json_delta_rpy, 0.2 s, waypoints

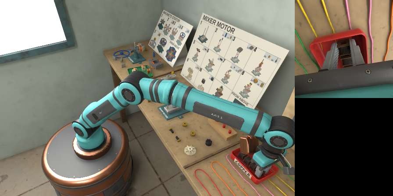R 916 -466 31, 0 0 -100, -89 -45 0, 25. Camera 545 -952 802, -7 78 -63, 100 3 -7

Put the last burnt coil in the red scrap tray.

{"arm": {"position": {"x": 0.0, "y": 0.2, "z": -0.8}, "rotation": {"roll": 0.1, "pitch": 0.1, "yaw": 0.0}, "grip": 0.36}}
